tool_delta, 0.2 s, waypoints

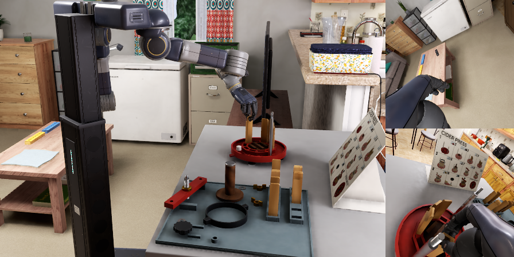R 248 552 1797, 13 99 5, 65 -4 -76, 3, tips 15 37 124, 23 54 125, 7 54 125, -10 43 56, -22 42 51. L -444 460 2133, 6 100 -7, 20 -8 -98, 96, tips 15 12 123, 21 -106 124, 4 -106 125, -13 -107 122, -28 -104 102. Base. Camera 715, 0 32 95, 100 1 0

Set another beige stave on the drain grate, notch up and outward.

R499500506500500500497t501516494i498492497m499491496r500499500l501499501 L500500500500500500500 B500500500
